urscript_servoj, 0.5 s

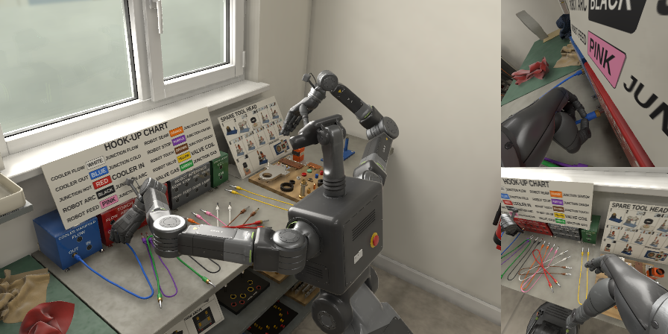R joints 144 72 -88 101 -58 95 -121, 394 -281 332, -27 55 -79, 94 -3 -34, 96, tips 15 -12 123, 21 106 124, 4 106 125, -13 107 122, -28 104 102. L joints 101 33 -95 66 -126 96 -51, 674 345 30, 27 1 -96, 3 -100 0, 0, tips 17 -39 107, 19 -54 110, 6 -45 62, -10 -43 56, -22 -42 51. Torso joints 168. Base. Camera -432 992 974, 56 -68 -47, -77 -64 2
servoj([2.5059, 1.2490, -1.5374, 1.7610, -1.0123, 1.6643, -2.1131]) # right
rq_move(0) # right
set_thumb([0.015, -0.012, 0.123]) # right
set_index([0.021, 0.106, 0.124]) # right
set_middle([0.004, 0.106, 0.125]) # right
set_ring([-0.013, 0.107, 0.122]) # right
set_little([-0.028, 0.104, 0.102]) # right
servoj([1.7628, 0.5811, -1.6629, 1.1589, -2.1993, 1.6780, -0.8826]) # left
rq_move(255) # left
set_thumb([0.017, -0.039, 0.107]) # left
set_index([0.019, -0.054, 0.110]) # left
set_middle([0.006, -0.045, 0.062]) # left
set_ring([-0.010, -0.043, 0.056]) # left
set_little([-0.022, -0.042, 0.051]) # left
set_torso([0.168])
set_base([0.000, 0.000, 0.0000])

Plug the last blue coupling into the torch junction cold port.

servoj([2.5048, 1.2485, -1.5380, 1.7602, -1.0128, 1.6635, -2.1139]) # right
servoj([1.7625, 0.5609, -1.6624, 1.1195, -2.2098, 1.6553, -0.8877]) # left
set_thumb([0.022, -0.064, 0.086]) # left
set_index([0.025, -0.028, 0.087]) # left
set_middle([0.006, -0.044, 0.063]) # left
set_base([0.000, 0.000, -0.0005])
